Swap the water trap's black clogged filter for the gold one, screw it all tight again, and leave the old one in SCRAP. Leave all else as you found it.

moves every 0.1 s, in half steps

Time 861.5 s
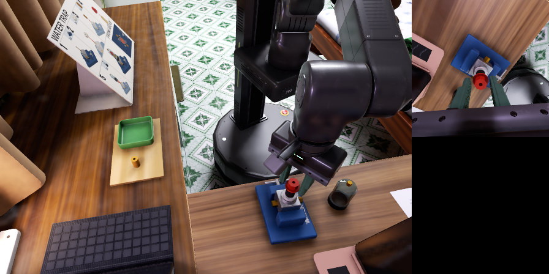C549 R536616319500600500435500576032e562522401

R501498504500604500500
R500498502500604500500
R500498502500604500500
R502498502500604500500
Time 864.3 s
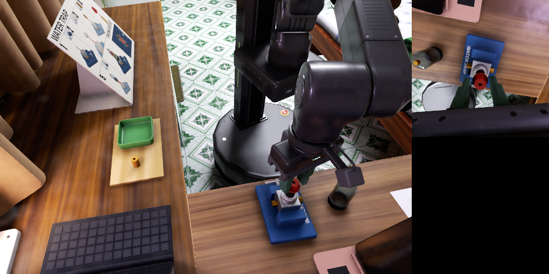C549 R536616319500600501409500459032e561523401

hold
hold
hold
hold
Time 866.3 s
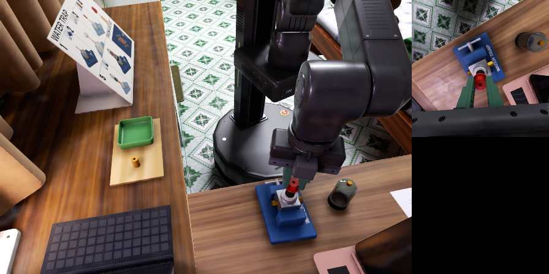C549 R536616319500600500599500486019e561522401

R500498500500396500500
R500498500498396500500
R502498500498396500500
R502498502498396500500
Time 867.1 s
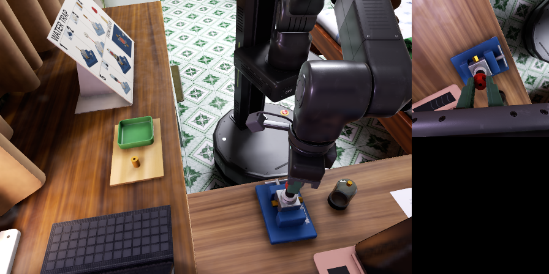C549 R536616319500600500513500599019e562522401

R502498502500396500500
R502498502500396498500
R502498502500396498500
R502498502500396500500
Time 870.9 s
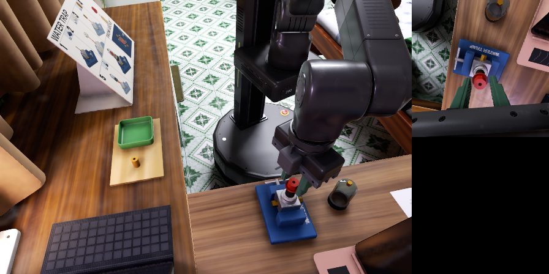C549 R536616319500600500540500408032e562522401

R500498502500604500500
R501498504500604500500
R500498502500604500500
R500498502500604500500
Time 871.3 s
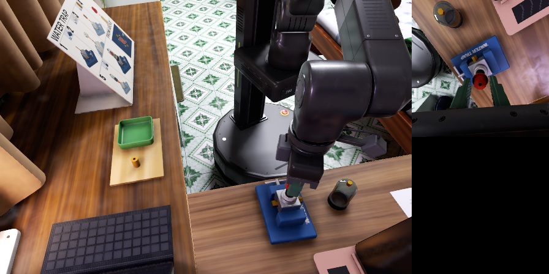C549 R536616319500600500463500407032e562522401

R500498502498604500500
R501498504498604500500
R503498504500598500500
R502498502500562500500
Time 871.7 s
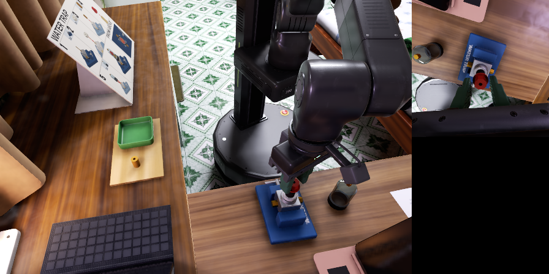C549 R536616319500600500411500455032e561522401

hold
hold
R500498502500500500469
hold
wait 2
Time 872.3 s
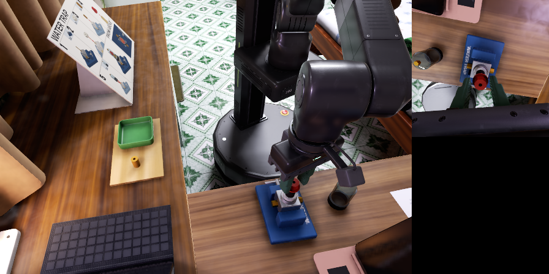C549 R536616319500600500409500459026e562522401

hold
hold
R501498504500492500500
R501498504500456500500
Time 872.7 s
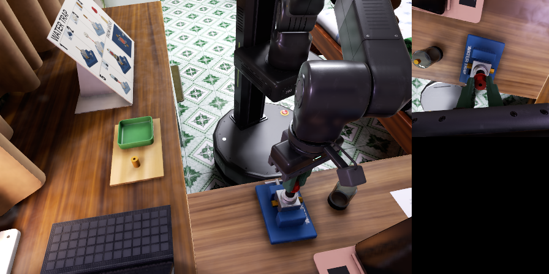C549 R536616319500600500412500453019e561522401

R501498504500418500500
R501498504500400500500
R500498502500396500500
R500498502500396500500
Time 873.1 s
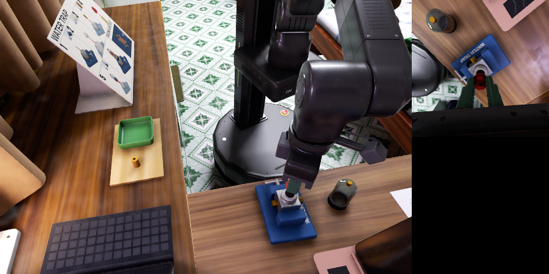C549 R536616319500600500467500406019e562522401

R500498502500396500500
R500498502500396500500
R500498502500396500500
R500498502500396500500
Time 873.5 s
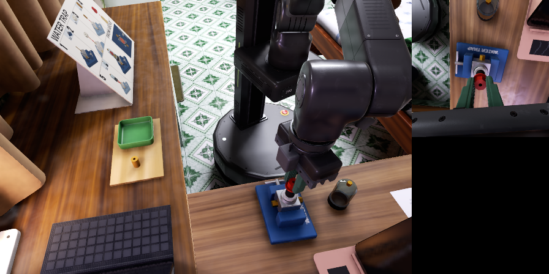C549 R536616319500600500543500410019e562522401

R500498502500396500500
R500498502500396500500
R500498500500396500500
R500498500500396500500
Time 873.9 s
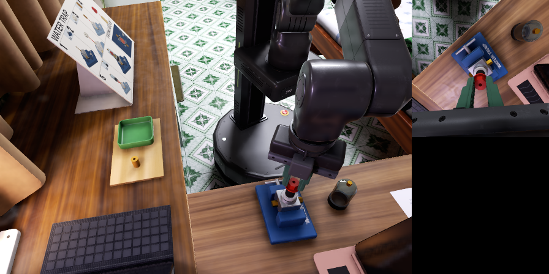C549 R536616319500600500591500458019e562522401

R500498500500396500500
R500498500500396500500
R500498500500396500500
R502498500500396498500
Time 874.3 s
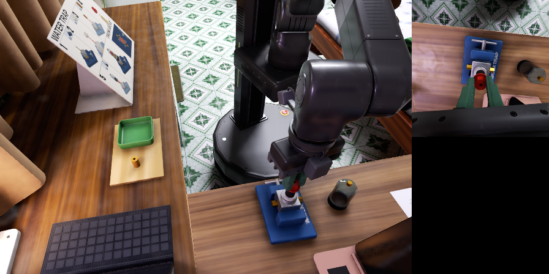C549 R536616319500600501590500543019e562522401

R502498500500396498500
R502498500500396500500
R502498502498394500500
R502498502500394498500
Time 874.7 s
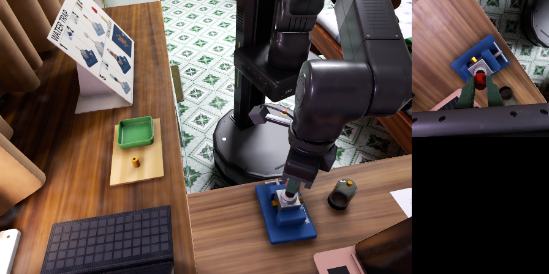C549 R536616319499600500542500591019e562522401

R502498502500396498500
R502498502500396498500
R502498502500396500500
R502498502500396500500
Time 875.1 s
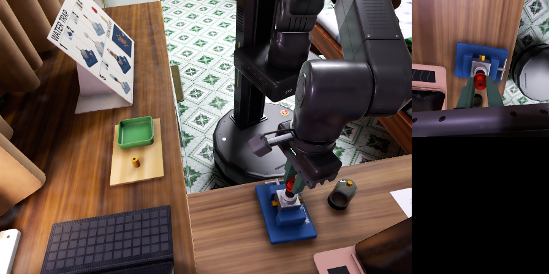C549 R536616319499600500456499590019e562522401

R502498502500396498500
R502498502500396498500
R503498504500404500500
R503498504500440500500
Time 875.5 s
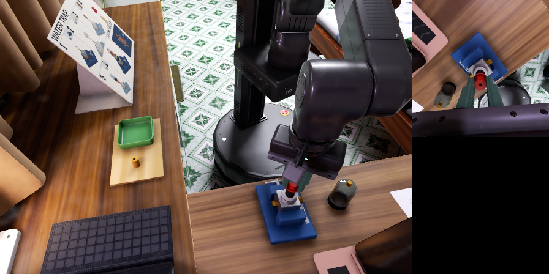C549 R536616319500600500408500539019e562522401

R503498504500478500500
hold
hold
R500498502500500500500
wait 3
R500498502500500500513
hold
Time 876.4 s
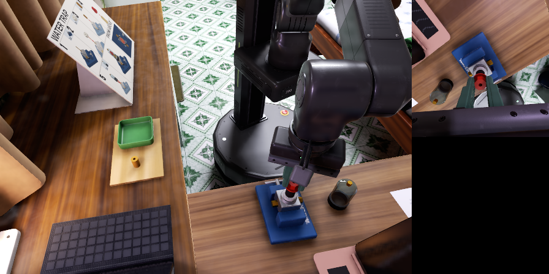C549 R536616319500600500406500534019e562522401

hold
hold
hold
hold
R503498504500504500500
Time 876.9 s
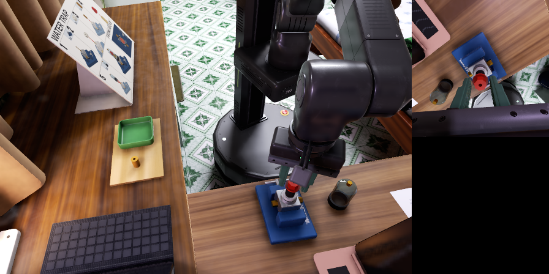C549 R536616319500600500406500534032e562522401

R503498504500538500500
R503496504500578500500
R500496502500598500500
R500498502500602500500
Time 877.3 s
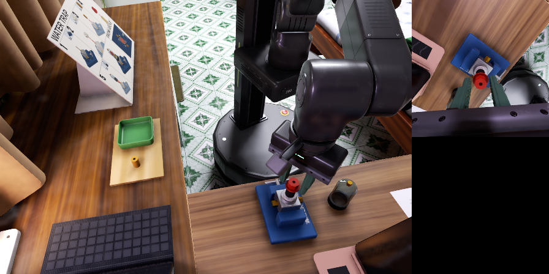C549 R536615319500600500426500567032e562522401

R500500502500604500500
R501498504498604500500
R500498502498604500500
R500498502500604500500
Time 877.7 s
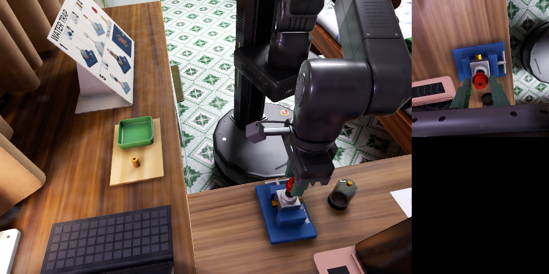C549 R536615319500600500504500600032e562522402

R500498502500604500500
R501498504500604500500
R503498504500604500500
R502498502500604500500
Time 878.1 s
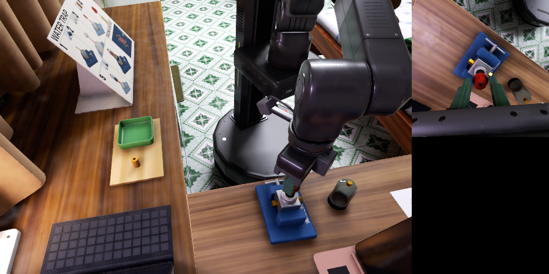C549 R536616319500600500574500568032e562522401

R500498502500604500500
R500498502500604500500
R500498502500604500500
R500498502500604500500
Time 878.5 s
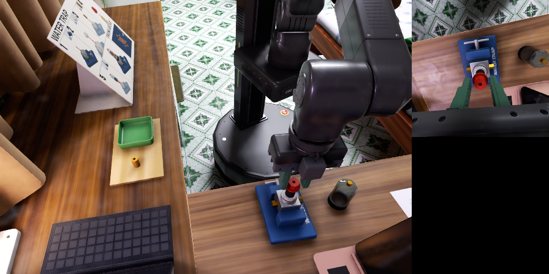C549 R536616319500600500600500505032e562522401

R500498502500604500500
R500498502500604500500
R501498504500604500500
R501498504498604500500
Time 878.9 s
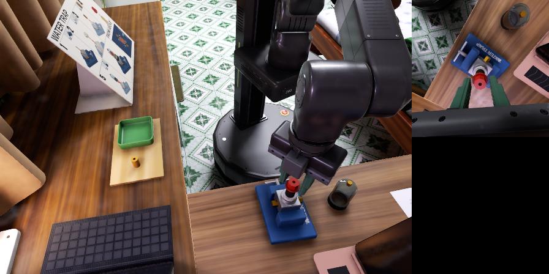C549 R536616319500600501568500426032e562522401

R500498502498604500500
R502496502500604500500
R502498502500604500500
R500498502500604500500
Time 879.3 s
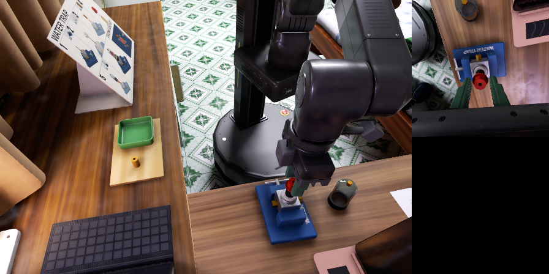C549 R536615319500600500496500400032e562522401

R500498502500604500500
R500498502500604500500
R501498504498604500500
R501498504498602500500
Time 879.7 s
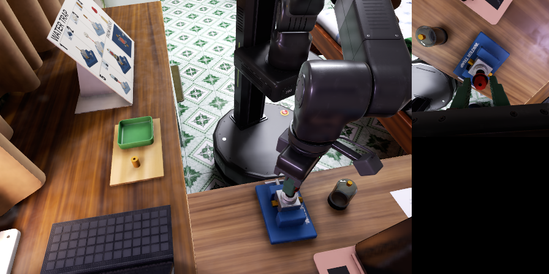C549 R536616319500600500426500432032e562522401

R500498502500570500500
R500498502500528500500
hold
R502496502500500500469
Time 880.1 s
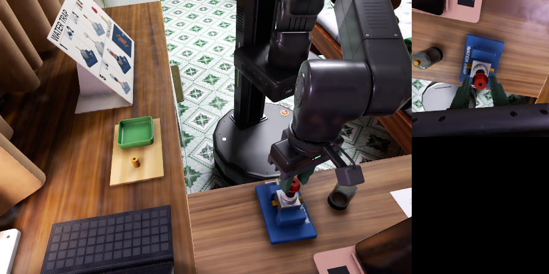C549 R536615319500600500409500459032e561522401

R502498502
hold
hold
hold
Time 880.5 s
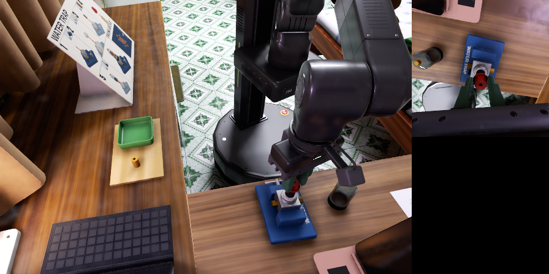C549 R536616319500600500409500459023e562522401

hold
R500498502500496500500
R500498502500464500500
R500498502500424500500
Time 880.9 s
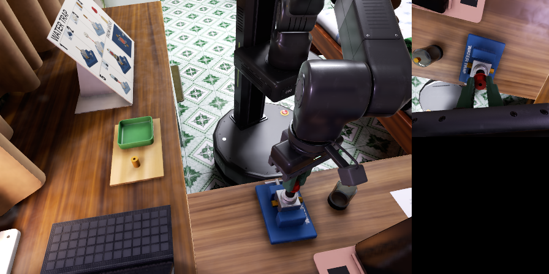C549 R536616319500600500411500455019e561522401

R500498502500402500500
R500498502500396500500
R500498502500396500500
R500498502500396500500
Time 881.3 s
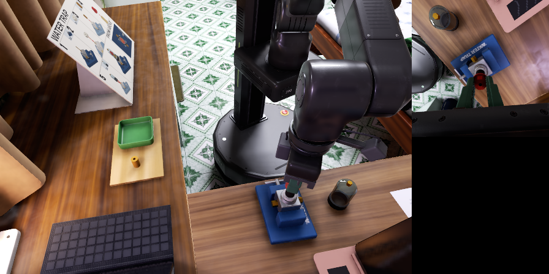C549 R536615319500600500464500407019e562522401

R500498502500396500500
R500498502500396500500
R500498502500396500500
R500498502500396500500
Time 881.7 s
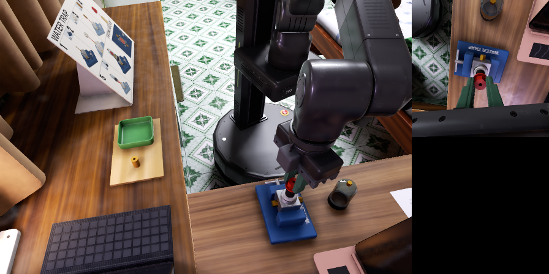C549 R536615319500600500540500408019e562522401

R500498502500396500500
R500498502500396500500
R500498502500396500500
R500498502500396500500
